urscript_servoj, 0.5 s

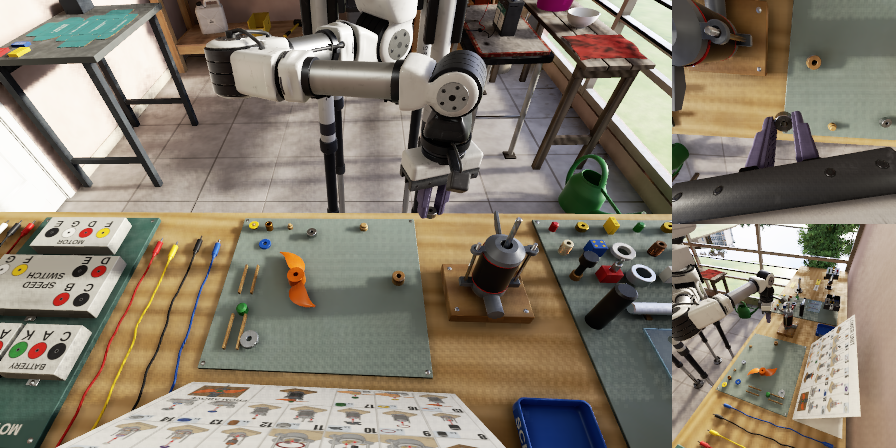R joints 50 98 -81 122 -79 94 -125, 634 82 142, 0 0 -100, 31 -95 0, 20. Torso joints 607. Base. Camera 1071 -28 582, -67 -9 -74, -7 100 -6
servoj([0.8733, 1.7046, -1.4085, 2.1280, -1.3716, 1.6385, -2.1811])
rq_move(209)
set_torso([0.607])
set_base([0.000, 0.000, 0.0000])

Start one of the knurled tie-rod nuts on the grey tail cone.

servoj([0.6269, 1.7582, -1.3828, 1.7867, -1.3471, 1.7108, -2.4736])
rq_move(220)
set_base([0.000, 0.000, -0.0002])
